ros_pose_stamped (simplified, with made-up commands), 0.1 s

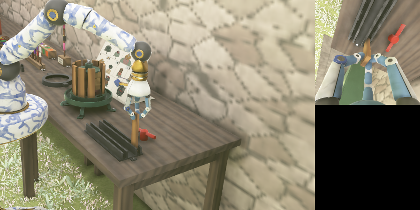R 414 -411 160, 0 0 -100, 100 1 0, 6, tips 0 -16 145, 5 7 142, -6 6 142. Base. Camera -359 -1486 764, 58 72 -39, 80 -60 8
pose: {position: {x: 0.4140, y: -0.4109, z: 0.1600}, orientation: {x: -0.704, y: -0.710, z: 0.002, w: 0.001}}
gripper: {position: 0.0061}
thumb: {thumb_x: 0.0000, thumb_y: -0.0159, thumb_z: 0.1453}
index: {index_x: 0.0055, index_y: 0.0065, index_z: 0.1423}
middle: {middle_x: -0.0059, middle_y: 0.0065, middle_z: 0.1423}
base: {forward: 0.0000, left: 0.0000, turn_left: 0.000}

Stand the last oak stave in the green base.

pose: {position: {x: 0.4140, y: -0.4110, z: 0.1657}, orientation: {x: -0.704, y: -0.710, z: 0.002, w: 0.001}}
gripper: {position: 0.0239}
thumb: {thumb_x: 0.0000, thumb_y: 0.0144, thumb_z: 0.1238}
index: {index_x: -0.0185, index_y: -0.0125, index_z: 0.1183}
middle: {middle_x: 0.0181, middle_y: -0.0125, middle_z: 0.1182}
base: {forward: -0.0001, left: -0.0001, turn_left: 0.000}
